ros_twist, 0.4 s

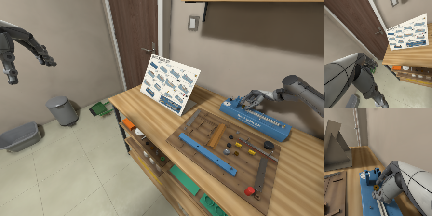R 763 -458 86, -5 52 -85, 99 16 4, 10, tips 15 32 134, 17 69 135, 7 47 80, -11 44 71. L 473 399 414, 0 0 -100, -100 0 0, 104, tips 9 10 133, 25 -112 135, 6 -113 135, -11 -113 131. Base. Camera 140 5 569, 76 5 -65, 6 -100 0

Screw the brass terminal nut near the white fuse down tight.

right_twist: {linear: {x: 0.001, y: 0.001, z: -0.001}, angular: {x: 0.00, y: 0.00, z: 0.00}}
right_gripper: {position: 0.004}
right_thumb: {thumb_x: 0.001, thumb_y: 0.012, thumb_z: 0.000}
right_index: {index_x: 0.000, index_y: -0.011, index_z: 0.000}
right_middle: {middle_x: 0.000, middle_y: 0.000, middle_z: 0.000}
right_ring: {ring_x: 0.000, ring_y: 0.000, ring_z: 0.000}
left_twist: {linear: {x: 0.000, y: 0.000, z: 0.000}, angular: {x: 0.00, y: 0.00, z: 0.00}}
left_gripper: {position: 0.104}
left_thumb: {thumb_x: 0.000, thumb_y: 0.000, thumb_z: 0.000}
left_index: {index_x: 0.000, index_y: 0.000, index_z: 0.000}
left_middle: {middle_x: 0.000, middle_y: 0.000, middle_z: 0.000}
left_ring: {ring_x: 0.000, ring_y: 0.000, ring_z: 0.000}
cmd_vel: {linear: {x: 0.000, y: 0.000}, angular: {z: 0.000}}
